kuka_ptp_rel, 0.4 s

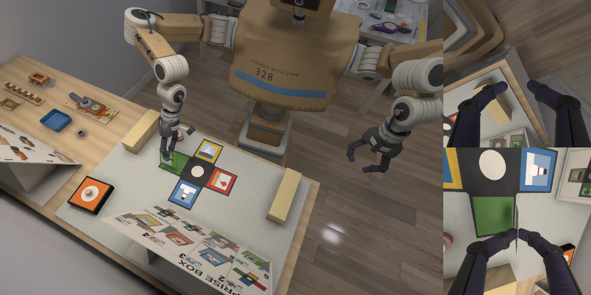R joints 117 42 -110 108 -74 -4 159, 477 -300 104, 38 -3 -93, 92 -7 38, 0, tips 0 -7 145, 0 6 146. L joints 148 33 -130 105 -75 42 32, 371 298 218, 1 0 -100, 51 86 0, 28, tips 0 23 146, 0 -22 147. Torso joints 458. Base. Camera 835 12 831, -52 -16 -84, -33 94 2

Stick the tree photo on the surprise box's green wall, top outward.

R: PTP_REL {A1 -0.91, A2 0.08, A3 -0.17, A4 0.39, A5 0.51, A6 -0.99, A7 0.28}
